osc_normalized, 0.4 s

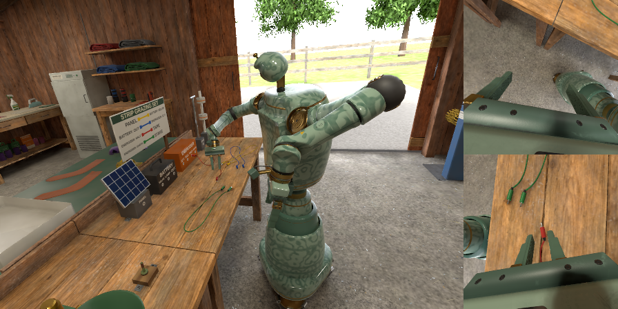R 400 -179 70, 10 48 -87, 98 -20 0, 28. L 317 456 198, 23 -8 -97, -30 -95 1, 110. Base. Camera 532 1038 669, -17 -90 -40, -97 22 -9

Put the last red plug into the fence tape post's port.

[0.026, 0.046, -0.244, 0.000, 0.004, -0.011, 0.49, 0.000, 0.000, 0.000, 0.000, 0.000, 0.000, -1.00, 0.000, 0.000, 0.000]
